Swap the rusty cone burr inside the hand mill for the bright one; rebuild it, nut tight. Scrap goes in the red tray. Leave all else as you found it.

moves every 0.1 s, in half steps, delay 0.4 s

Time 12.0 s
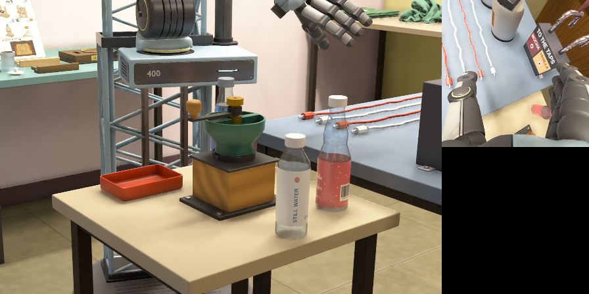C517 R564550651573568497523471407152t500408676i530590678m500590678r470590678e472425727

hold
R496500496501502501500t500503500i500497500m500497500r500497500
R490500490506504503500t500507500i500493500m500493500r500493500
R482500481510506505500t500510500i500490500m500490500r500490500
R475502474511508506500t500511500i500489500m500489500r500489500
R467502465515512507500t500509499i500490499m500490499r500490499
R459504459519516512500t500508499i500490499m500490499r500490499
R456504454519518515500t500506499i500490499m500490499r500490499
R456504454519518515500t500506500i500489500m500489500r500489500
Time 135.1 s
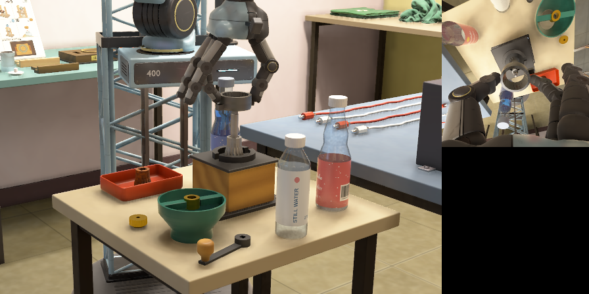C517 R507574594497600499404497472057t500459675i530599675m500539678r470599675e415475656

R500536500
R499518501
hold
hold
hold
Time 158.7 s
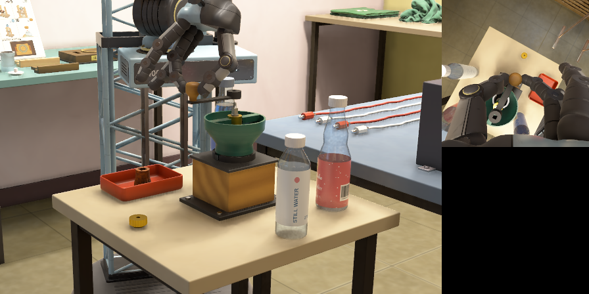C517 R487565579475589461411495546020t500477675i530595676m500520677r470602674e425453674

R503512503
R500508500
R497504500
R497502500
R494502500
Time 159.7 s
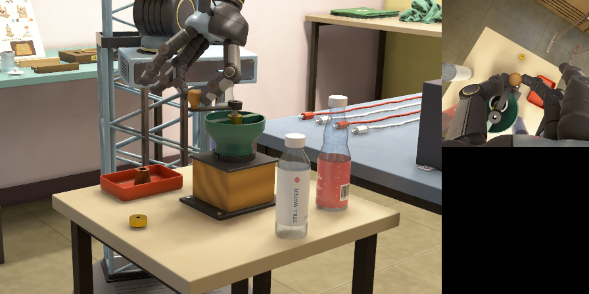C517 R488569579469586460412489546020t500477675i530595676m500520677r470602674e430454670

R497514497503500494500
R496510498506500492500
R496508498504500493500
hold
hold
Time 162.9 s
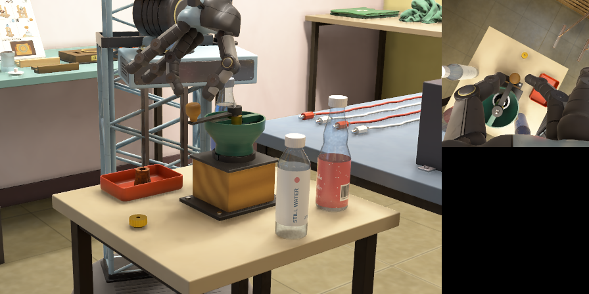C517 R487566579477589461411497546040t500467676i530624657m500530678r470624657e424453674

Rt500462494i500486507m500537495r500479511
Rt500479495
Rt500489496i500503498
hold
Rt500499499i500500498m500499500r500497501
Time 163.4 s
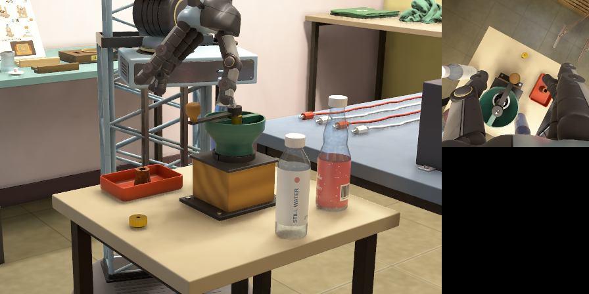C517 R487567579477589461411497546132t500422681i530595678m500577682r470598675e424453674

R493500496501498499500t500504499i500496497m500495499r500494500
R486502491503496500500t500508500i500492498m500492500r500491500
R483504488503496500500t500510500i500492498m500490500r500490500
R482508487504496499500t500511500i500492499m500490500r500490500
R478514482508492500500t500509500i500491499m500490500r500489500
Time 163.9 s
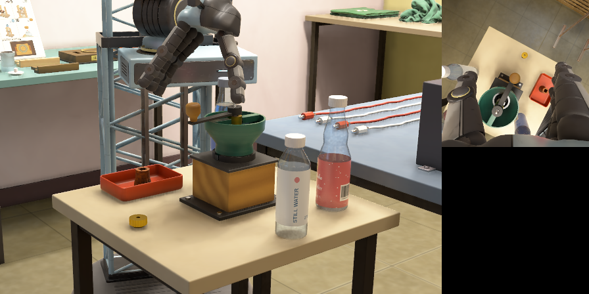C517 R487567579477589461411497546152t500408676i530589681m500589679r470590678e424453674

R471524478511490500500t500507499i500490499m500490499r500489499
R470530477511488500500t500506500i500490500m500490500r500489500
R470532477513486499500t500506500i500490500m500489500r500489500
R468536478513484499500t500507500i500489500m500489500r500489500
R468542475516484499500t500508500i500488500m500489500r500489500
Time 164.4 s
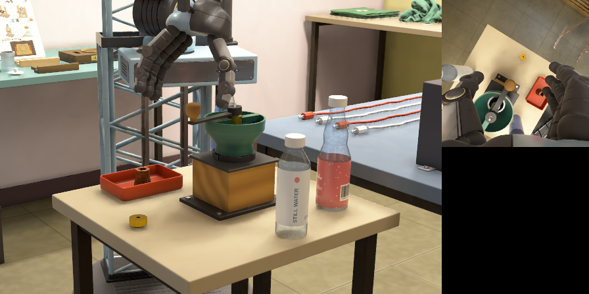C517 R482569575479591465409495541128t500422676i530574678m500574679r470573678e420456672

R470544477516484499500t500509500i500488500m500489500r500489500
R471546478514484498500t500509499i500488500m500489500r500488500
R471546478513484499500t500510500i500489500m500489500r500489500
R472548479514484498500t500510500i500495500m500495500r500495500
R476550481513482496500t500510500i500495500m500495500r500496500e470560471
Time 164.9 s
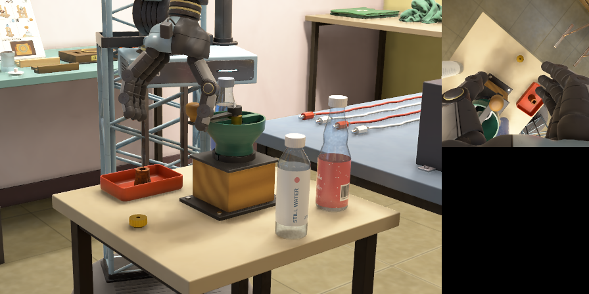C517 R474579569484595475404491527103t500431676i530558678m500558678r470557678e412467665

R476550484513482496500t500510500
R479550484513484496500t500510500
R483552485513484496500t500503500i500497500m500497500r500497500
R486550488511484497500t500514498i500491499m500491499r500491499
R486546491510486496500t500502500i500499500m500500499r500499500
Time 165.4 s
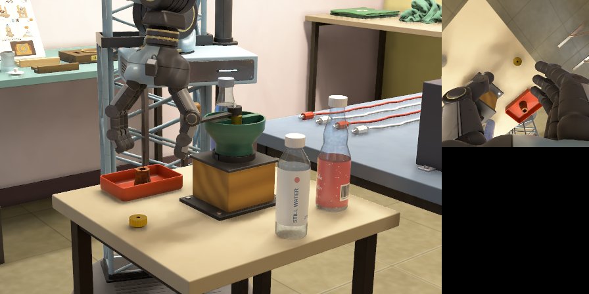C517 R467592564489598485401491511079t500444676i530546678m500546678r470546678e404481658

R490542493510488496500t500506499i500499500m500499500r500499500
R492540494509488497500t500498500i500505500m500504500r500505500
R496534496506490497500t500498500i500503500r500503500
R499528499503494497500m500502500
R499524499503496497500
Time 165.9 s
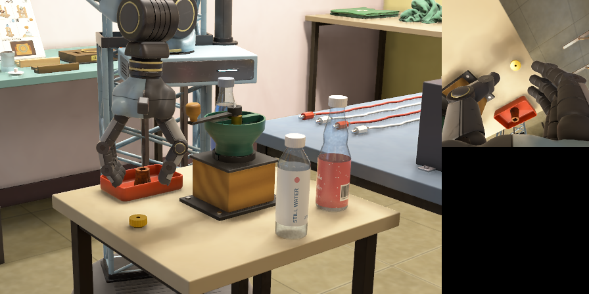C517 R463604561494600495400494496062t500455676i530541678m500541678r470541678e400495651

R499520499
R500512500
hold
R500500500
hold
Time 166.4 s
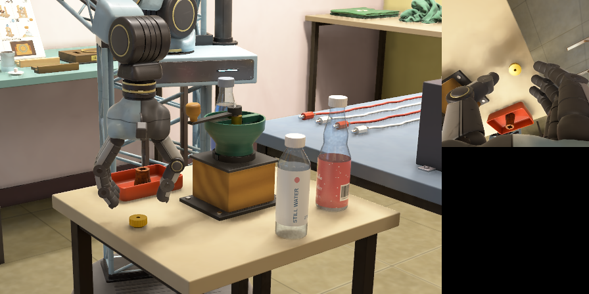C517 R462613560497600500401497489067t500454676i530544678m500544678r470544678e399503648

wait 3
R500512500t500503500i500497500m500497500r500497500
R500528500t500507500i500493500m500493500r500493500
R499538499t500510500i500490500m500490500r500490500
R499538499t500512500i500488500m500488500r500488500
R499532499t500512500i500488500m500488500r500488500
R501524499t500512500i500488500m500488500r500488500
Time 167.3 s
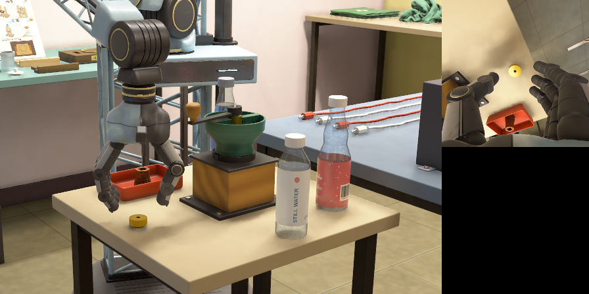C517 R462614560497600500401497489067t500454676i530544678m500544678r470544678e399504647

Rt500512500i500488500m500489500r500489500
R500502500t500501500i500499500m500500501r500499500
Rt500504499i500499500m500499500r500499500
Rt500507498i500499499m500497499r500498499
Rt500513496i500494498m500493497r500494498
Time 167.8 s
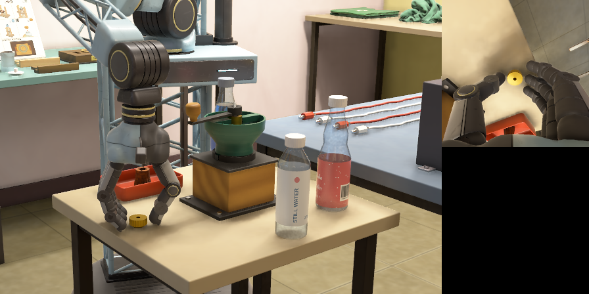C517 R462623560497600500401497489036t500468676i530528678m500528678r470528678e399509645

Rt500511497m500493498
Ri500495499m500491498r500496499
hold
Rm500488497r500498500
Ri500499500
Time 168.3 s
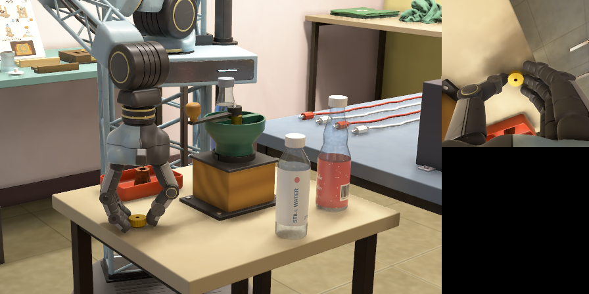C517 R462623560497600500401497489028t500475675i530522677m500526678r470522677e399509645

hold
hold
R500478500
R500454500
R501430501
R500422503
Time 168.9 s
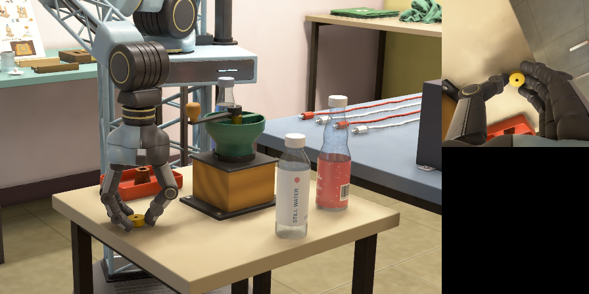C517 R462624560497600500401497489027t500477675i530517676m500527679r470517676e399509645

R499418501
R500416500501496501500
R503412500501478501500
R506406503501458499500
R510404510501438499500
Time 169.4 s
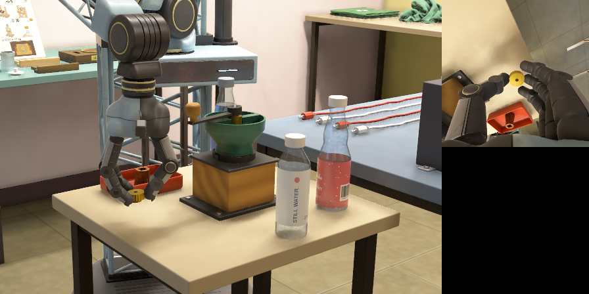C517 R462609560497600499401497489027t500477675i530517676m500527679r470517676e399502648

R514404515501426499500
R525408520503420500500
R535412528503418500500e494490511
R544420535500418500500
R553430541500418500500
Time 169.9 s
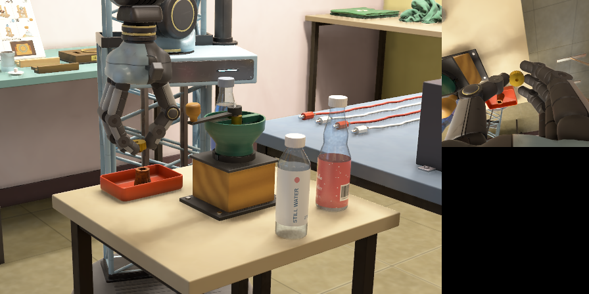C517 R463585561498600499410497456027t500477675i530517676m500527679r470517676e398493653

R562442548500418500500
R572456553500418500500
R573470557500420500500
R578484559500420500500
R578500559500420500500
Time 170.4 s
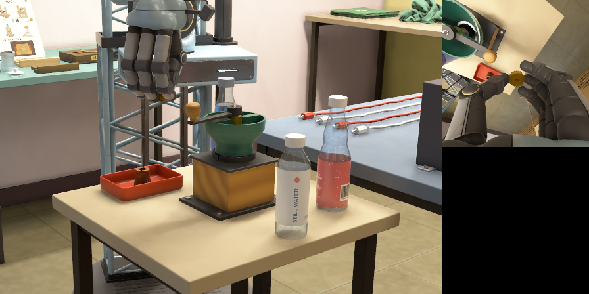C517 R474564570499600498464498407027t500477675i530517676m500527679r470517676e397489657

R576512557500420500500
R569524553500426500500i500499500m500487496r500499500
R560532545499434499500
R542538532499454499500
R525540520500474500500
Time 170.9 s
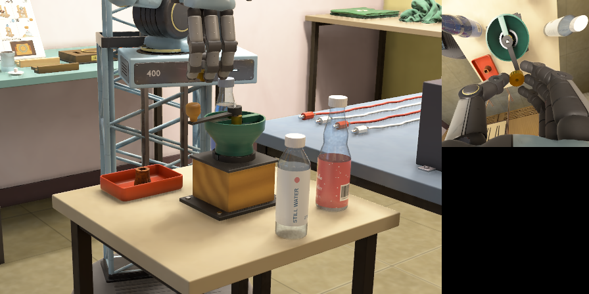C517 R494559585501600497536497407027t500477675i530517676m500527679r470517676e399490655

R511532509
R504520502501498499500
R499508501
hold
hold
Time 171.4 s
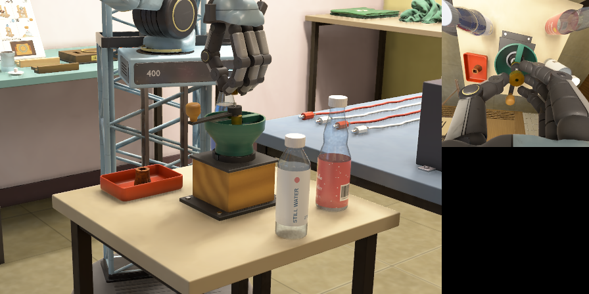C517 R506569594502600497572497431027t500477675i530516676m500527679r470517676e401498649

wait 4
R501500499
R503502500
R503504500
R501508501
R500508500
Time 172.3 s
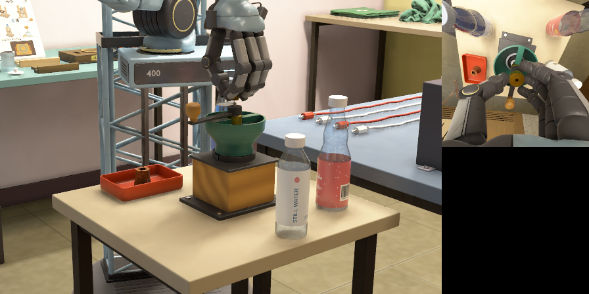C517 R506570594502600498572497431027t500477675i530516676m500527679r470516676e401499649

R500510500
R500510500
R500510500
R500506500
R500500500
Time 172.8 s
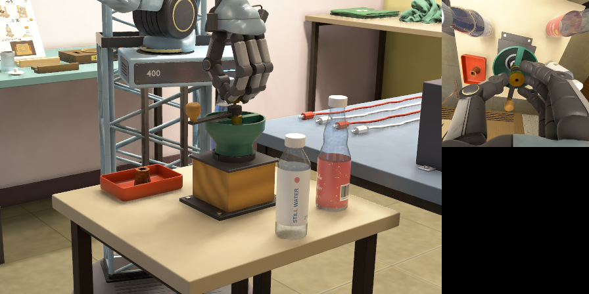C517 R506572594502600498572497431027t500477675i530516676m500527679r470516676e401500648

hold
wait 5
R500500500501506501500
R500500500503514503500
R501502501503526503500
R501502501503536503500
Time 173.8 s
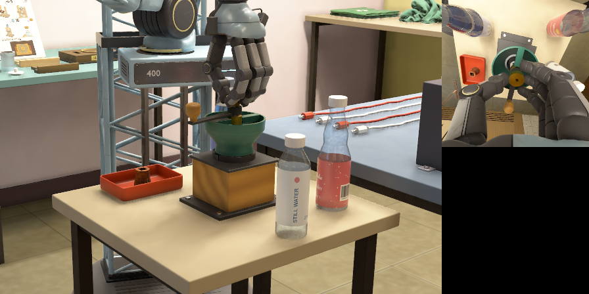C517 R506573594503600498572496431026t500477675i530516676m500526678r470516676e401501648

R501502501504552502500
R503502500503568500500
R503502500503580500500
R503502500501586499500
R501502499500588500500
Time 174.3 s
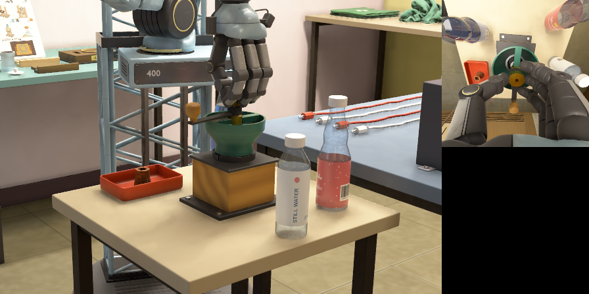C517 R507573594500600499559499420027t500477675i530516676m500526678r470516676e403498648

R501502499500590500500
R501502499501590499500
R501502499501590499500
R501502499501592499500
R501502499501592499500
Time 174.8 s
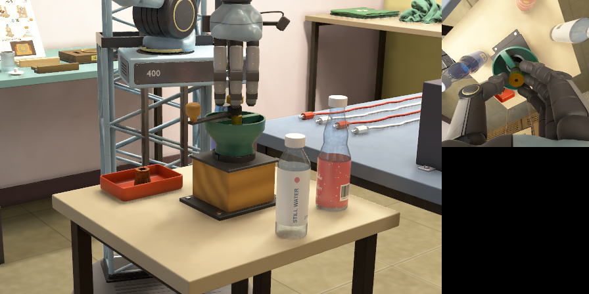C517 R507573594500600500492500400026t500476675i530516676m500526678r470516676e407489651

R500502497501592499500
R500502497501594499500
R500502497500596500500
R499502499500596500500
R500502497501596499500
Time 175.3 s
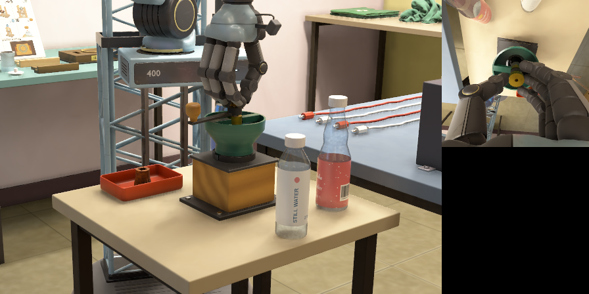C517 R507573594500600500421500438026t500476675i530516676m500526678r470516676e413477655

R499502499500596497500
R499502499500596500500
R499502499500596500500
R499502499500598500500
R497502500500598500500
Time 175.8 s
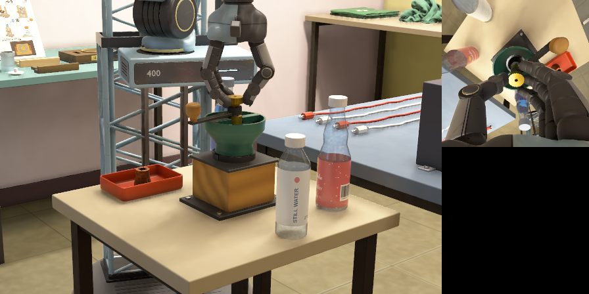C517 R507573593500600501402500520027t500476675i530516676m500526678r470516676e421466661

R497504500501596499500
R497502500501596499500
R496502501500596500500
R499504501500596500500
R497502503500596500500
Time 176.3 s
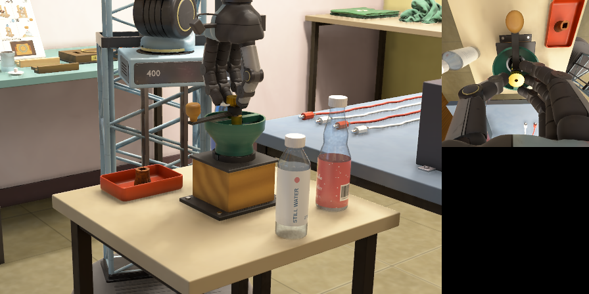C517 R506573593500600500454500589027t500476675i530516676m500526678r470516676e431456667

R500504503500596500500
R500504503500596500500
R500502503500598500500
R500504503501598501500
R501504501501596501500
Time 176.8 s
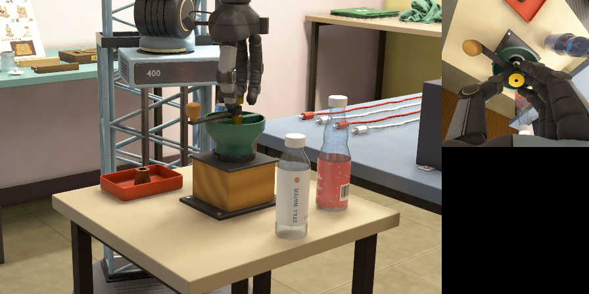C517 R506573593501600500539500592027t500476675i530516676m500526678r470516676e442449672

R501502501500594500500
R501502501500582500500e515496505
R500502500500566500500e495504494
R500504497500540500500
R500502500
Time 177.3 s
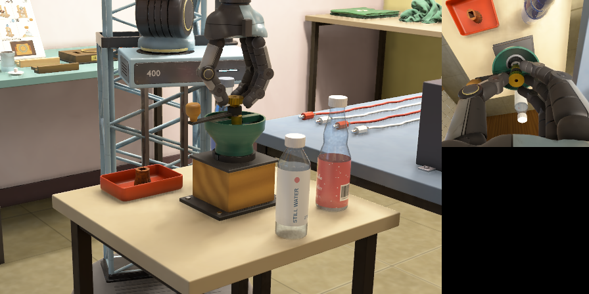C517 R506573593500600500596500529026t500476675i530516676m500526678r470516676e452444677

hold
hold
R503506500500494500500t500505499m500492498e488508490
R504508502500488500500t500501500m500499500e478512485
R504508502500470500500t500499500i500501500m500501500r500501500e462520478
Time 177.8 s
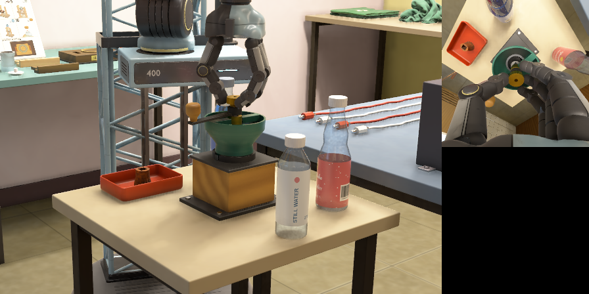C517 R506573593500600499598500479027t500476675i530516676m500526678r470516676e454443678

R507508502500450500500m500501500e447528473
R504504502500428500500i500502500m500501500r500502500e444530473
R503500500500410500500t500500499i500502500m500502500r500502500
R503500500500400500500t500498499i500505500m500505500r500505500
R503500500500398500500t500494500i500511501m500506500r500510501
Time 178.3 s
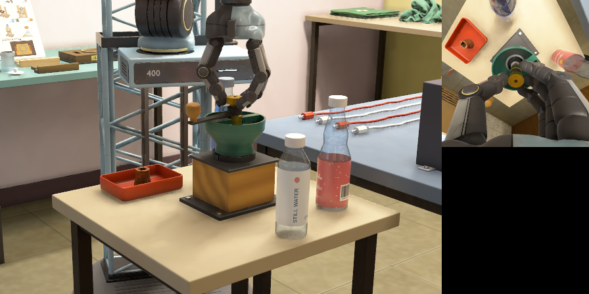C517 R506574593500600499599500489029t500474676i530516676m500526678r470516676e450445676

R501498499500398500500t500494500i500511501m500504500r500511501
R501498499500400500500t500494500m500501500r500508501
R500498500500400500500t500498500i500505501r500505501
R499500499500402500500t500501500
R499500499499404499500e451542475
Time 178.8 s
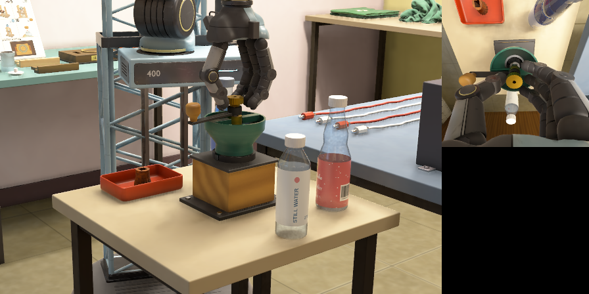C517 R506574594500600500579500562037t500469675i530522676m500530678r470522676e437452670

R500500500499404499500
R499500501499410501500
R500500500499418501500
R500500500500424500500e479524487
R500500500500422500500
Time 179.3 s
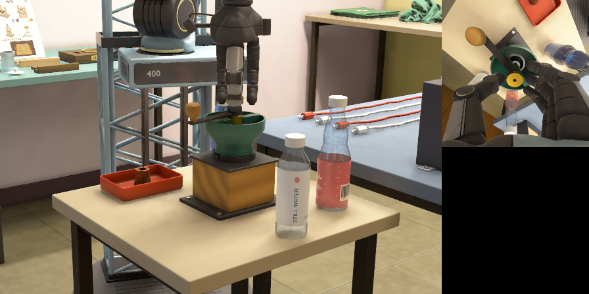C517 R507574594500600500500500600042t500466675i530530678m500531678r470530678e425461664

R500500500499414501500
R500500500499408501500
R499500499500406500500
R500500500500406500500
R500500500500408500500
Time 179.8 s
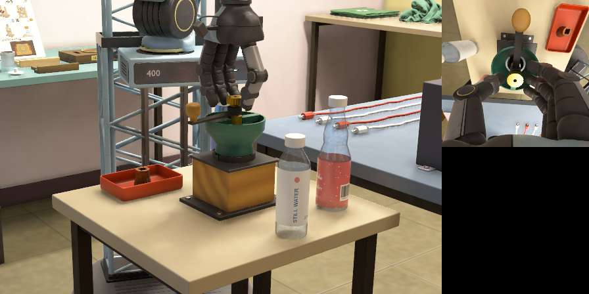C517 R507574594500600500431500572041t500467675i530531678m500531678r470530678e418469659

R500500500499410501500
R500500500499412501500
R500500500500410500500
R499500501500410500500
R497500500499410501500
